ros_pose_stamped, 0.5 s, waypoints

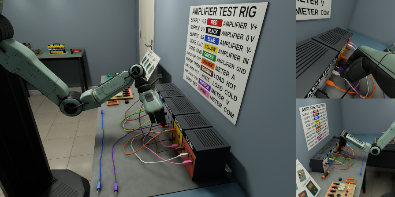R 650 326 101, 22 21 -95, 69 -73 0, 0, tips 22 43 149, 21 70 150, 8 54 75, -13 52 67. Base. Camera 944 -334 576, -44 78 -44, 87 49 1
pose: {position: {x: 0.6503, y: 0.3260, z: 0.1006}, orientation: {x: -0.917, y: -0.367, z: -0.144, w: 0.055}}
gripper: {position: 0.0000}
thumb: {thumb_x: 0.0220, thumb_y: 0.0433, thumb_z: 0.1485}
index: {index_x: 0.0214, index_y: 0.0696, index_z: 0.1505}
middle: {middle_x: 0.0084, middle_y: 0.0539, middle_z: 0.0751}
ring: {ring_x: -0.0133, ring_y: 0.0520, ring_z: 0.0673}
base: {forward: 0.0000, left: 0.0000, turn_left: 0.000}

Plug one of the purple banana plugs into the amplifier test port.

pose: {position: {x: 0.6619, y: 0.3345, z: 0.1010}, orientation: {x: -0.902, y: -0.404, z: -0.139, w: 0.057}}
gripper: {position: 0.0003}
thumb: {thumb_x: 0.0226, thumb_y: 0.0522, thumb_z: 0.1457}
index: {index_x: 0.0232, index_y: 0.0603, index_z: 0.1476}
middle: {middle_x: 0.0083, middle_y: 0.0539, middle_z: 0.0754}
ring: {ring_x: -0.0133, ring_y: 0.0514, ring_z: 0.0673}
